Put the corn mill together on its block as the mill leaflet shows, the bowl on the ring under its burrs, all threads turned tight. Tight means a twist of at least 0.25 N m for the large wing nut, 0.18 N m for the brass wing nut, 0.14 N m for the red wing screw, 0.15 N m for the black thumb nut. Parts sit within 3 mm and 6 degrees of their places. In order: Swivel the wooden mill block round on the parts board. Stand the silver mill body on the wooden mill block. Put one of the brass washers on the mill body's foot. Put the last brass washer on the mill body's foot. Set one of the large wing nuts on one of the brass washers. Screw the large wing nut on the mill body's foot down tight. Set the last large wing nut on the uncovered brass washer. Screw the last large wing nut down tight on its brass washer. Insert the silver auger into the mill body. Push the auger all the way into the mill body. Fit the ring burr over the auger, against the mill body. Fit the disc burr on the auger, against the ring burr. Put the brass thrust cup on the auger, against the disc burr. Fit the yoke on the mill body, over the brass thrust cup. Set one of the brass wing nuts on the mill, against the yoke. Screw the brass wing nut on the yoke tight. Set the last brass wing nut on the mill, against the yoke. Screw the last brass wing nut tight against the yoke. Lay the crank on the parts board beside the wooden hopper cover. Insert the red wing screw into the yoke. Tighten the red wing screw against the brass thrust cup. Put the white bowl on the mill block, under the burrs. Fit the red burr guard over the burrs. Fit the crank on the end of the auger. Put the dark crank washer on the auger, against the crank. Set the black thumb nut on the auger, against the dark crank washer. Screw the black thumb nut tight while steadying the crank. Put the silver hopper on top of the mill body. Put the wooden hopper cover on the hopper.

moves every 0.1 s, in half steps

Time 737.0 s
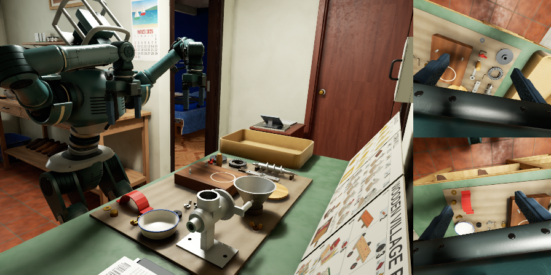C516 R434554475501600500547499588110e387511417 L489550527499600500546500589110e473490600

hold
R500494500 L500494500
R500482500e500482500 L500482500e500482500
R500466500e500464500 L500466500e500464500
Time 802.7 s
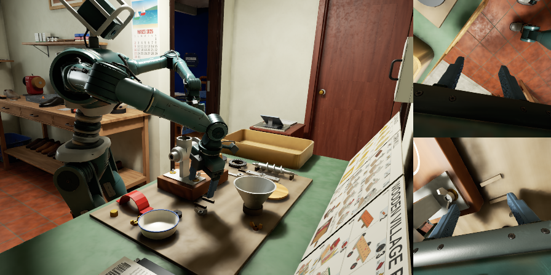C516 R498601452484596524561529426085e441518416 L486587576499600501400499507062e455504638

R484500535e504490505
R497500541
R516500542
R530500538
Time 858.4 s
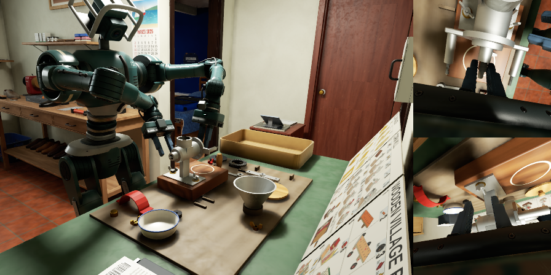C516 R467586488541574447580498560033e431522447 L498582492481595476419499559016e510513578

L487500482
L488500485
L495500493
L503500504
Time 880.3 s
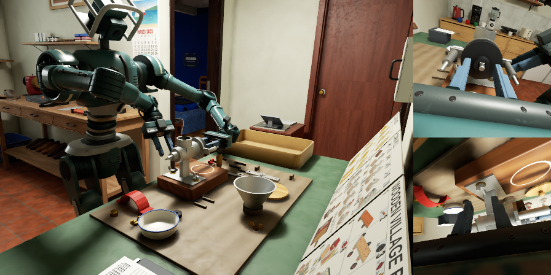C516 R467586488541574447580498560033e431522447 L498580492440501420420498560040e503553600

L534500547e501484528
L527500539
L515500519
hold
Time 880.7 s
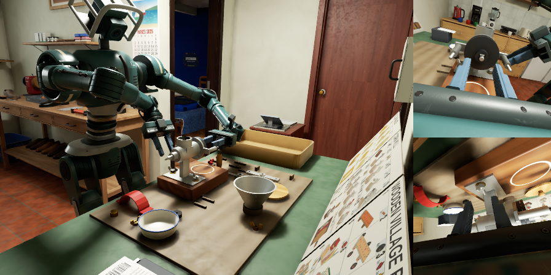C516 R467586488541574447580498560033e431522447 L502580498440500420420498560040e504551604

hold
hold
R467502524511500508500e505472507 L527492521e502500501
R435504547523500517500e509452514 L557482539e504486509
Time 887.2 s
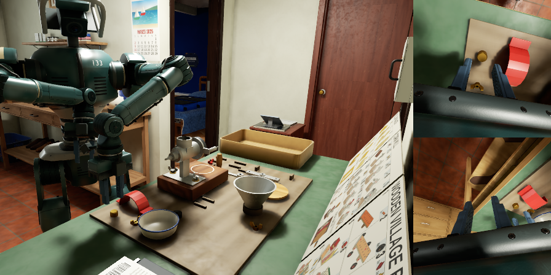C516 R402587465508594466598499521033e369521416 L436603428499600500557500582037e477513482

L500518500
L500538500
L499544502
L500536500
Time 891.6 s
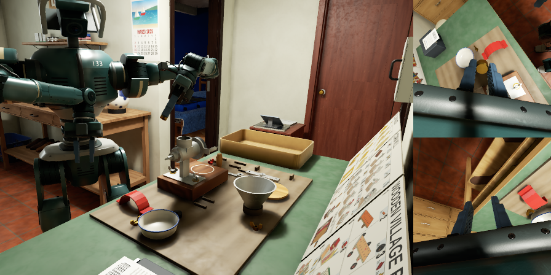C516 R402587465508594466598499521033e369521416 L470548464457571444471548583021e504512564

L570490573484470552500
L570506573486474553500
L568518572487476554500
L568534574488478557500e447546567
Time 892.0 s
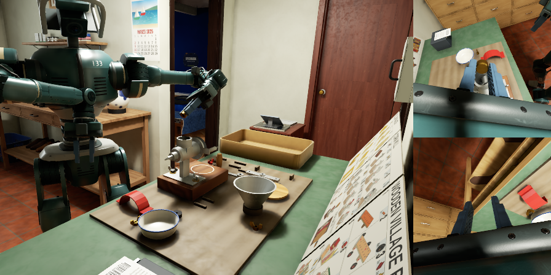C516 R402587465508594466598499521033e369521416 L484549479447546429439538570021e493525587

L566548573489482555500
L562560566490488553500
L558572562492490550500e495500506
L552582556492494545500e518478482
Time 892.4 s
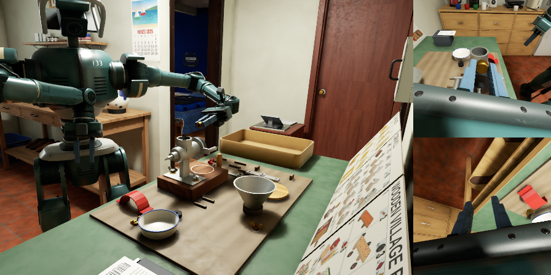C516 R402587465508594466598499521033e369521416 L497562493441519421423516562021e487530594

L546586551495496540500e545464453
L537582537495496536500e553468433
L525570522496496529500e550488427
L502544492497498519500e535498442
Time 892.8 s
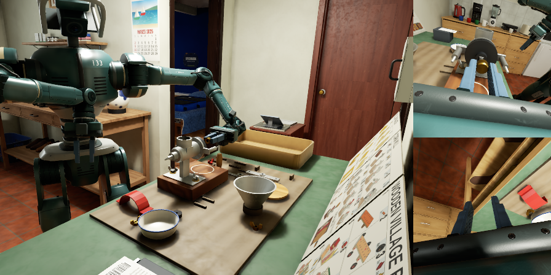C516 R402587465508594466598499521033e369521416 L504578500441502419419499559021e496524582

L481520467498500508500e520502465
L477504470e507500486
L489500487e501500498
Le499500502
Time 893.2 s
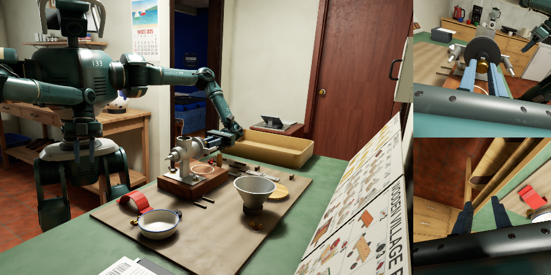C516 R402587465508594466598499521033e369521416 L501580496441501419419498559021e499524578

hold
hold
L495500493
L489502487
L486502484
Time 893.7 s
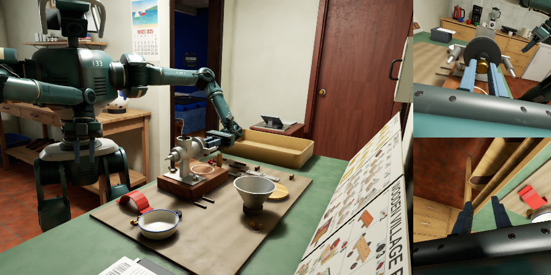C516 R402587465508594466598499521033e369521416 L500580495441501419419498559021e499524577

L490500486
L491500486
L490500488
L493500492
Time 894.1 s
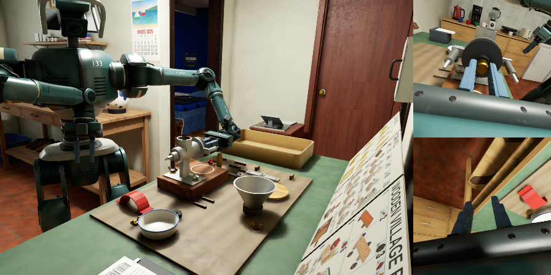C516 R402587465508594466598499521033e369521416 L498580491441500419419498559021e500524576

L497500496502500501500
hold
hold
L498500499500500500513
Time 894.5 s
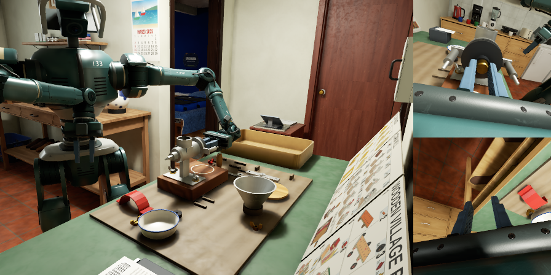C516 R402587465508594466598499521033e369521416 L497580491441501419419497559021e500524576

hold
hold
hold
L503500504
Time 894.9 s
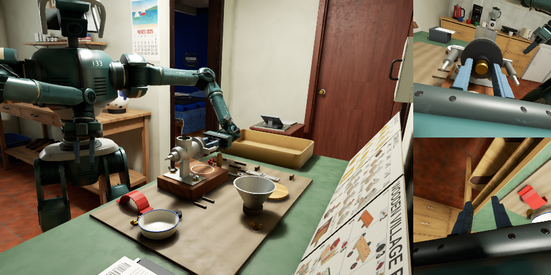C516 R402587465508594466598499521033e369521416 L497580491441501419419497559034e500524576

L514500521
L527500539
L536500548
L533500544
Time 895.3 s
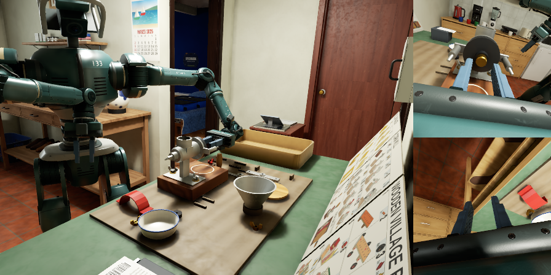C516 R402587465508594466598499521033e369521416 L502580497441501419419497559034e498525579

L521500529
hold
hold
hold
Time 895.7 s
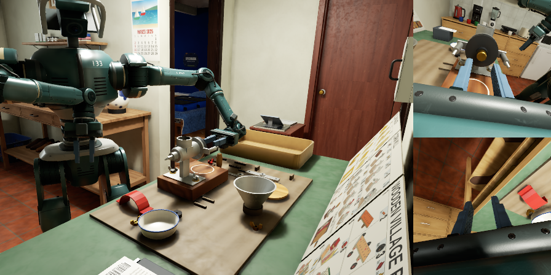C516 R402587465508594466598499521033e369521416 L504580501441501419419497559034e498525579

L520504517508498502500
L541506530519498503500
L551512522537496506500
L549516501553494510503
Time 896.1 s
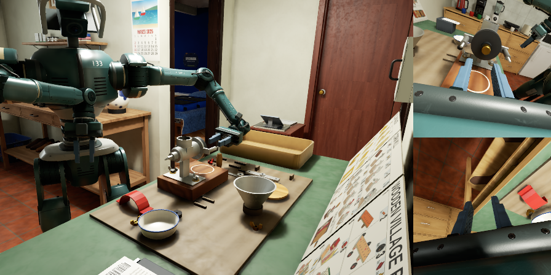C516 R402587465508594466598499521033e369521416 L511581505442511419419487557034e497524580

L548518489561490509500
L547518488563486508500
L549518492562482507500
L549518492562480507500
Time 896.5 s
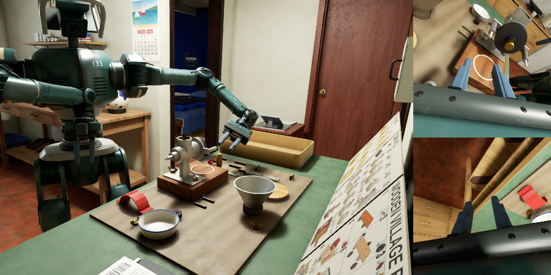C516 R402587465508594466598499521033e369521416 L520584503446538425417463541037e497524581

L549518492560476506500
L550516490559474504504
L551516493558470501500
L551516493556468500500
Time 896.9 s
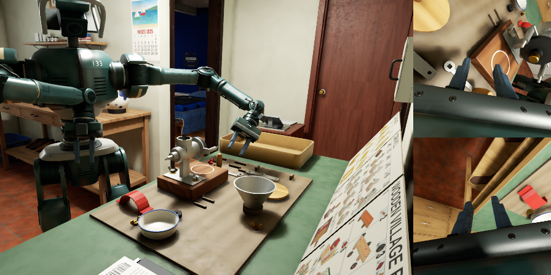C516 R402587465508594466598499521033e369521416 L531588501458569442414449502041e500522576

L550516495553464498500
L550514495552462496500
L552514496551460493500e517494459
L552514496550460490500e518494453
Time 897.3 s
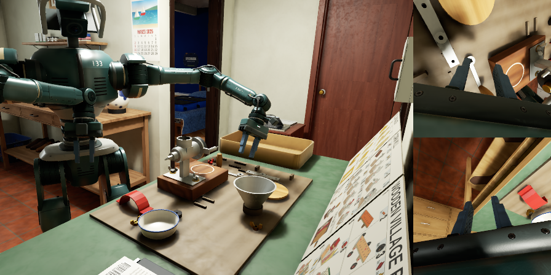C516 R402587465508594466598499521033e369521416 L542592500473589462417458462041e503521568

L552512496548458487500
L552510496545456483500
L551510497543454482500
L548514498540458480500
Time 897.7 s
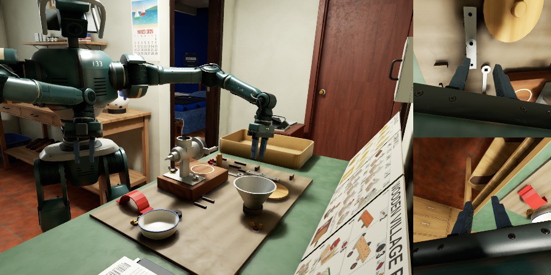C516 R402587465508594466598499521033e369521416 L551594500489598485429481432041e506519556

L535530498528470485500
L521546499516482490500
L508536502
hold
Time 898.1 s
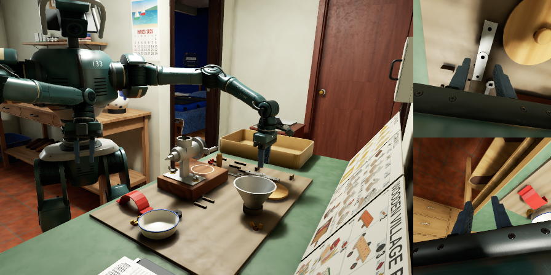C516 R402587465508594466598499521033e369521416 L558601499500600502442501418041e507520547

L498500499
hold
L500504500
L500520500
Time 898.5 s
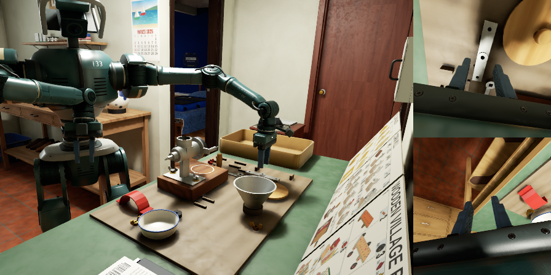C516 R402587465508594466598499521033e369521416 L558601499500600501442501418041e507520547

L499536497
L499540497
L499534497
L500530500
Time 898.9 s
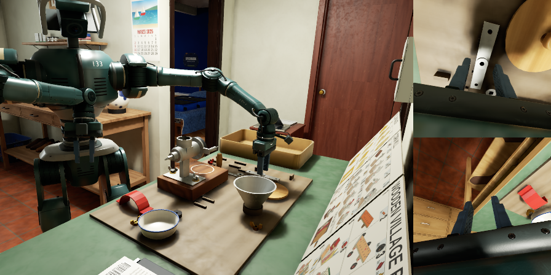C516 R402587465508594466598499521033e369521416 L558608499500600501442501418041e507523545

L500524500
L500516500
hold
hold
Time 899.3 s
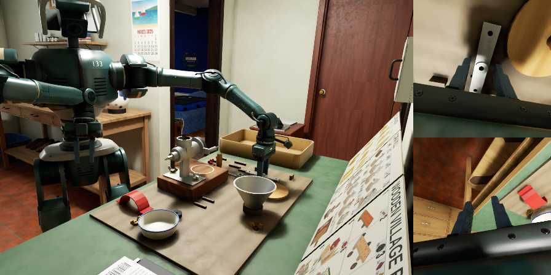C516 R402587465508594466598499521033e369521416 L558612499500600501442501418041e507525543

L499500502500500500493
hold
L502500501500500500493
L500500500500500500493
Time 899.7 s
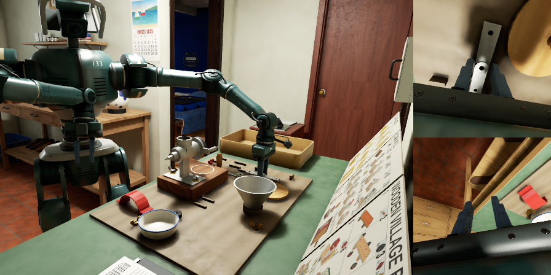C516 R402587465508594466598499521033e369521416 L558612499500600501442501418030e507525544

L500500500500500500493
L500500500500500500493
L500500500500500500493
hold
L500498500500500500493
L500488500
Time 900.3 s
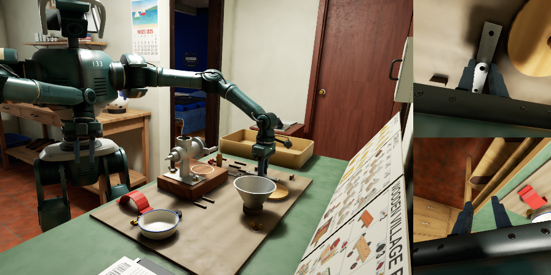C516 R402587465508594466598499521033e369521416 L558612499500600501442501418024e507525544

L500476500
L500468500
L500468500
L500478500
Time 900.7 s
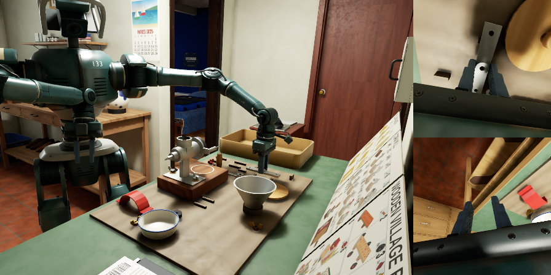C516 R402587465508594466598499521033e369521416 L558607499500600501442501418023e507523546

hold
hold
hold
L482470500486500509500
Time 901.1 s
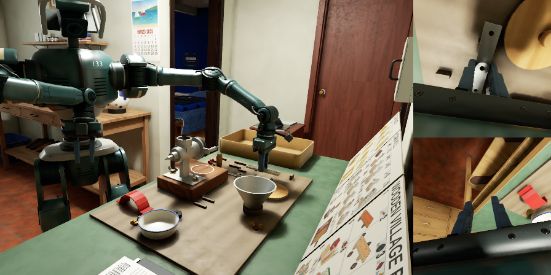C516 R402587465508594466598499521033e369521416 L558606499500600501442501418023e507522546

L461440502472500519500
L441430505459500531500
L429438506452500536500
L425448506448502538500
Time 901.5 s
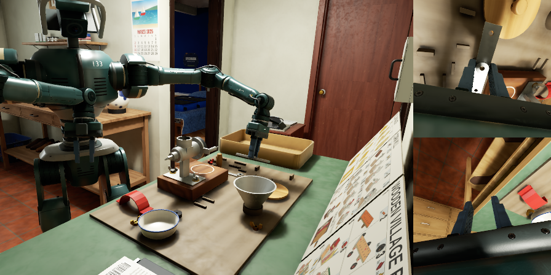C516 R402587465508594466598499521033e369521416 L545592500478593471447464423023e505521563

L425452506446502539500
L424458508445502541500
L426462509446500539500
L427466509446500539500
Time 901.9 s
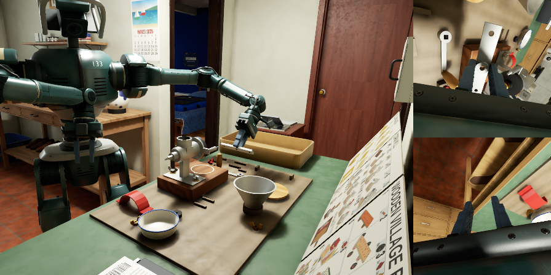C516 R402587465508594466598499521033e369521416 L530584502456567440462426445023e499523577

L428470512446502539500
L427476514446502539500
L430482513446500539500
L431490511448500538500
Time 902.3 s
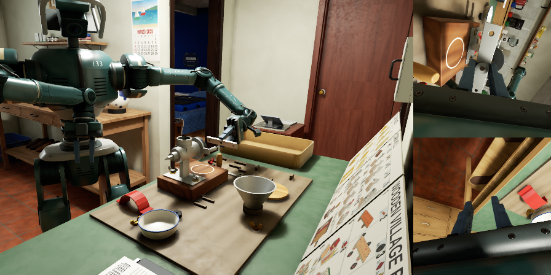C516 R402587465508594466598499521033e369521416 L517580504443531424483405474023e496524583

L435496507453500534500
L444498486468500522500
L452498466485500512500
L470498471
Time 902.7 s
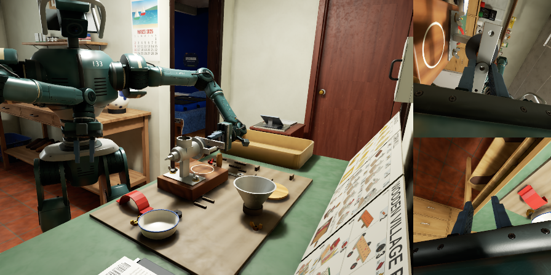C516 R402587465508594466598499521033e369521416 L505579502440502420500400498023e498525580

hold
hold
L502500501498500499500
hold
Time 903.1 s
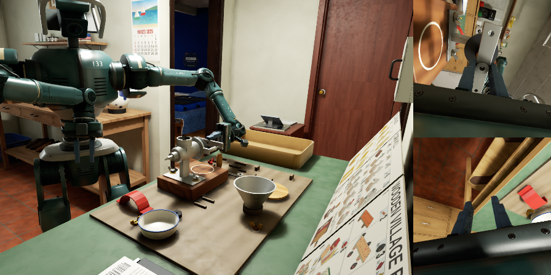C516 R402587465508594466598499521033e369521416 L504579500440501420500400499023e498525580

hold
L497500494502498501500
L493502487
L491500486500498500500
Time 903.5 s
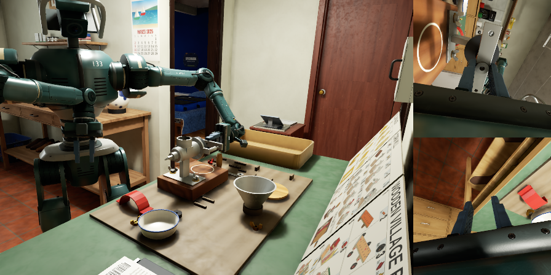C516 R402587465508594466598499521033e369521416 L503580499441502419500400498023e498525580

L493500487
hold
hold
hold
L495500493
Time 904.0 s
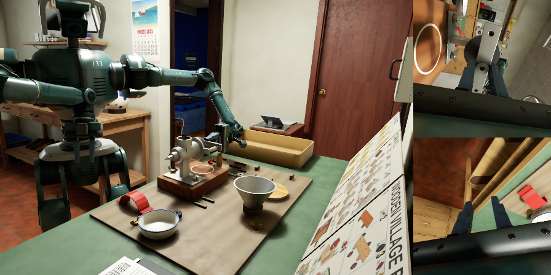C516 R402587465508594466598499521033e369521416 L502580497441502419500400498023e498525579

L491500486
L489498483
L490498486
L494498490
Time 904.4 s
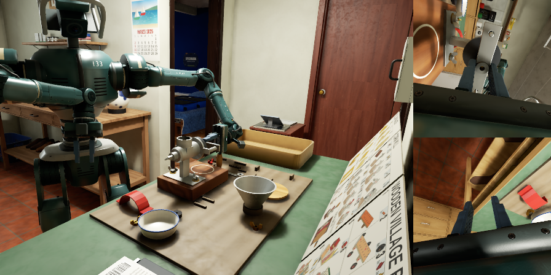C516 R402587465508594466598499521033e369521416 L500580495441502419500400498023e498525579

hold
hold
L500500500500500500512
hold
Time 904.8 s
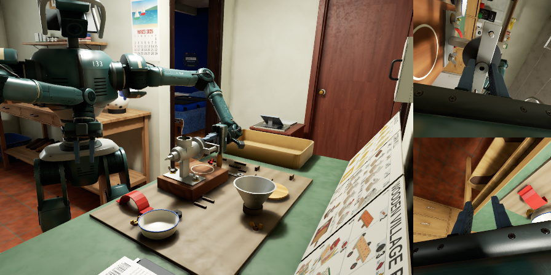C516 R402587465508594466598499521033e369521416 L500580494441502419500400498029e498525579

hold
hold
L501500503
L510500514
L523500530
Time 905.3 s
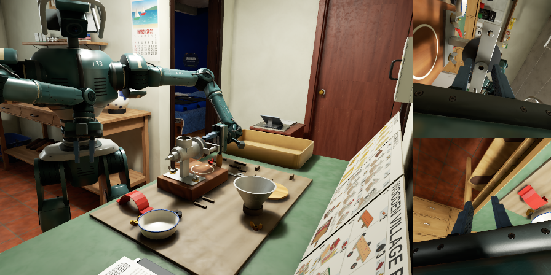C516 R402587465508594466598499521033e369521416 L500579495441502419500400498035e498525579

L527500539
L525500538
L517500524
hold
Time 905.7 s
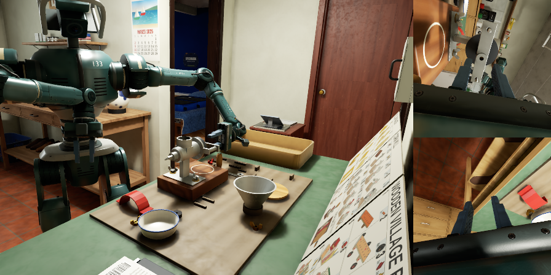C516 R402587465508594466598499521033e369521416 L505579502442502419500400498035e497525580

hold
hold
L520498526
L536490548503500499500
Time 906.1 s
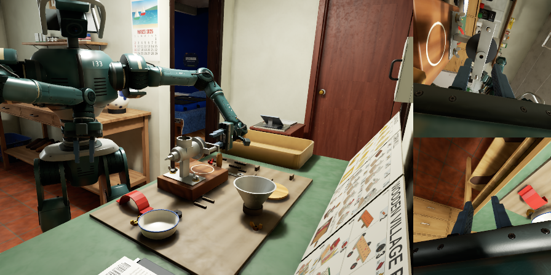C516 R402587465508594466598499521033e369521416 L508579506441502419500400498035e497525580

L529472535507500495500
L503448499512500490503
L480426465518500487500
L465414446522500484500
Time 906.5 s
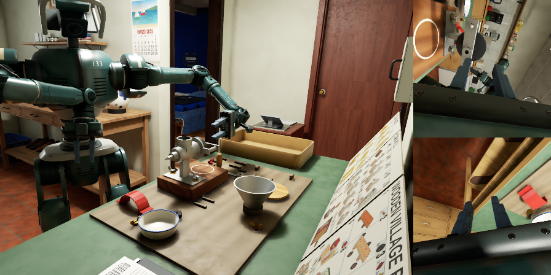C516 R402587465508594466598499521033e369521416 L508567504442514420493401487038e492522589

L459412436524500483500
L457418430525500482500
L453428421529500479500
L450438415532500478504
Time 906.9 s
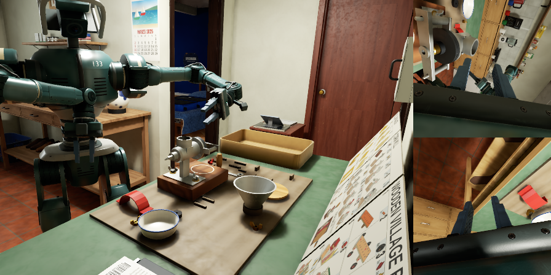C516 R402587465508594466598499521033e369521416 L500553491445535424481406471038e489519593

L445452410534500477500
L443466407535500476503
L442480404535498476500
L441494401538498475500e563508379
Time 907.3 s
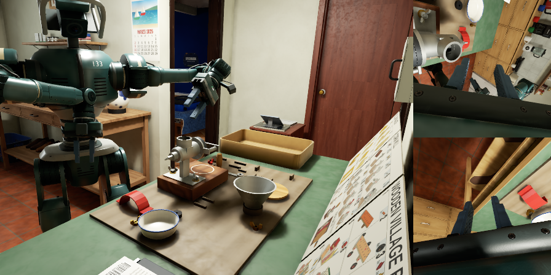C516 R402587465508594466598499521033e369521416 L486545469454564439463424447045e498521579

Re501496498 L443512402538498475500e556498358
Re501498498 L443526402537498472500e543490344
L445542406536498474500e525488339
L446552409535498476503e508488337
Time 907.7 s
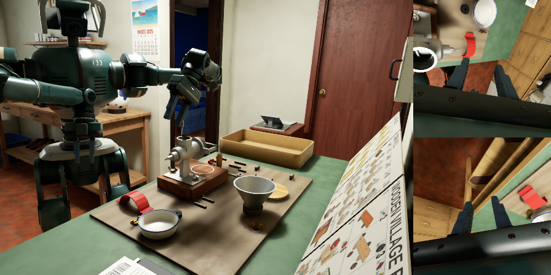C516 R402588465508594466598499521033e369521416 L476550452467584456452445431045e507519548

L448564414533500476500e491490344
L451574420531500476500e477494355
L455584427530500477500e465500364
L456590432526498480500
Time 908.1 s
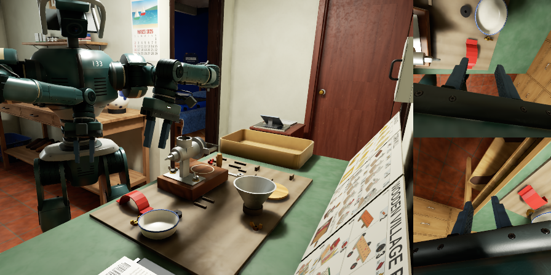C516 R402587465508594466598499521033e369521416 L464567433484597480444474421048e503518517

L462598439524498483500
L464604443522500484500
L467606447522500484500
L470606450521500486500
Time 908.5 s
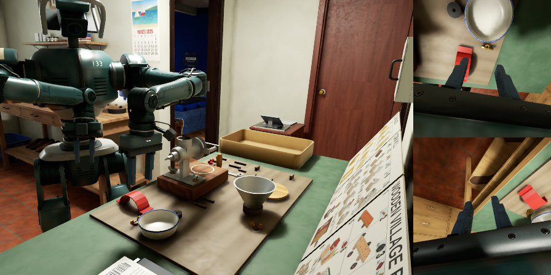C516 R402587465508594466598499521033e369521416 L457588421496600496443494418048e490523494

L478598464514500490500
L490584481507500495500
L496552495
L500520500
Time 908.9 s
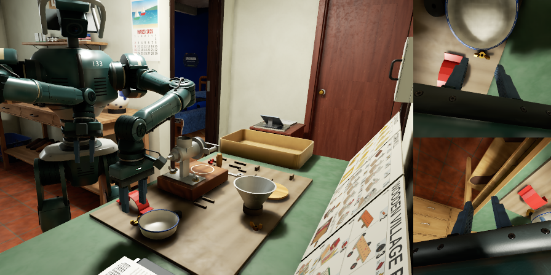C516 R402587465508594466598499521033e369521416 L454602418500600501443501418048e481531485

hold
hold
L502520501
L500540500
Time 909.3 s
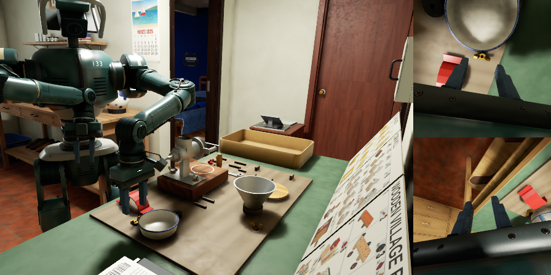C516 R402587465508594466598499521033e369521416 L454605418500600501443501418048e481532485

L500546500
L501536498
L503528499
L500526500
